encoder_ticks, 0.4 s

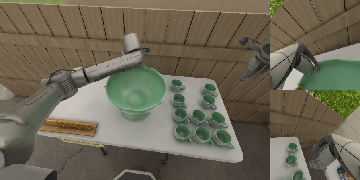R joints 66 86 -59 108 -119 88 -90, 584 -434 347, 2 2 -100, 63 -78 0, 34, tips 14 25 134, 25 76 136, 6 76 136, -11 77 131. L joints 56 29 -54 93 26 -96 81, 731 106 231, -1 0 -100, -93 -36 1, 0, tips 17 -39 134, 18 -62 136, 7 -48 68, -11 -47 60. Torso joints 774. Base. Head 7 50. Camera 133 7 727, 63 8 -77, 12 -99 0
2796,3025,1381,3281,694,3055,1022,34,14,25,134,25,76,136,6,76,136,-11,77,131,2689,2374,1428,3109,2344,961,2972,0,17,-39,134,18,-62,136,7,-48,68,-11,-47,60,774,0,0,2048,2125,2621

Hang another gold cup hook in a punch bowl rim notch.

2796,3025,1381,3281,694,3055,1022,34,15,25,134,25,76,135,6,76,136,-11,77,131,2686,2375,1428,3107,2342,964,2972,0,18,-48,131,19,-53,132,7,-48,68,-11,-46,60,774,0,0,2048,2125,2621
